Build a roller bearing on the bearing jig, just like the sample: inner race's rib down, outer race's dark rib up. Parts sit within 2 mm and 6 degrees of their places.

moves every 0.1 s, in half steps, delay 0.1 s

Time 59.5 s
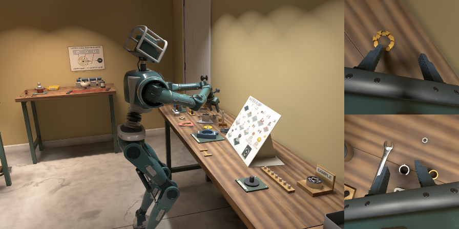C517 R580654767533587536574500433054e536612676 L580657844532581549584500446077e488614807

R501526498 L486504531497492501500
R501538498 L476508549496486502500
R501542498 L475512553496482502500
R500538500 L480520542497486501500
R499528502 L490528522500492500500
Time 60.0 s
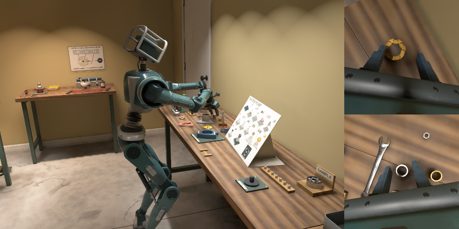C517 R580663767533587536574500433044e534615677 L575660855525583550590500456065e489613807

R500516500 L493532510
L499530502
L500518500
hold
hold
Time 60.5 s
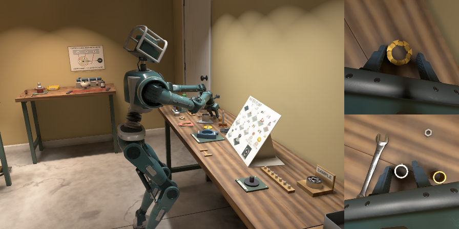C517 R580665767533587537574500433044e533616677 L575666856524583551590500457065e489615806

R500498500500500500479 L500500500499500502478
hold
R500500500
hold
hold
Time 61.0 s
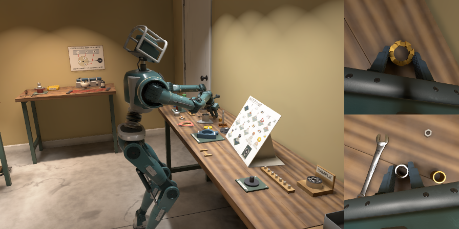C517 R580665767533587537574500433027e534616677 L575666856524583551590500457049e490614806

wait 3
R500486500 L500484500
R500464500 L500464500
R500432500 L500434500
R498408499 L498412499
R499392497 L497396498
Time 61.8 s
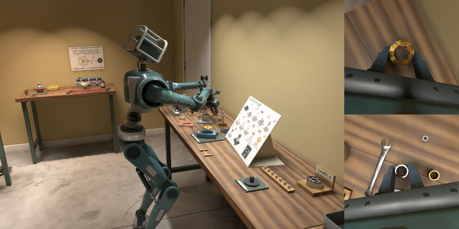C517 R580652767533587537574500433027e536611676 L575653856524583551590500457049e488610809

R500392490500502500500 L492394494
R502404470500504500500 L477406484500504500500
R502422448500504500500 L460422470500508500500
R503446422500506500500 L439448458500510500500
R502470402500510500500 L423472447500512500500
